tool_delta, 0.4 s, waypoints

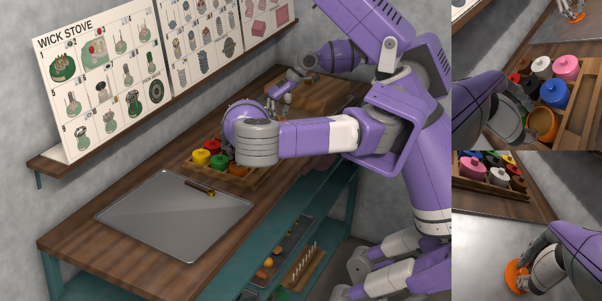R 189 897 1773, 0 100 0, -96 0 -29, 9, tips 15 30 124, 24 54 126, 6 54 125, -10 40 65. L 36 854 1411, 0 100 0, 37 0 -93, 27, tips 15 -25 125, 24 -67 125, 6 -68 126, -10 -40 66. Base. Camera 924, 0 51 86, 100 -1 0

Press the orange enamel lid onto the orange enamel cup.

R503501485500500500491t501513496i498492497m500494497r500500496 L462509493500500463487t501490498i499507499m500508498r500500499 B500500500
